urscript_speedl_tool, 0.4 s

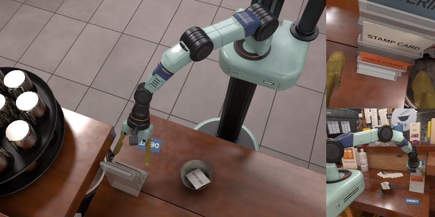R -130 1026 414, -22 83 -51, -92 0 39, 94. Camera 1167, -3 87 50, 100 3 0

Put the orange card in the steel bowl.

speedl(in_tool([-0.001, 0.017, 0.037, 0.00, 0.00, 0.00]), a=5)
rq_move(14)
